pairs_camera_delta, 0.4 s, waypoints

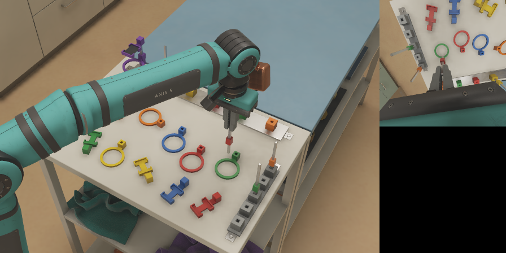R 100 -5 1238, 1 67 74, -85 -38 36, 5. Camera 1089, -1 -67 -74

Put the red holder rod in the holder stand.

position x=-13 y=-115 z=+111 rotation rx=+0.5 ry=+0.0 rz=+0.1 grip=-5
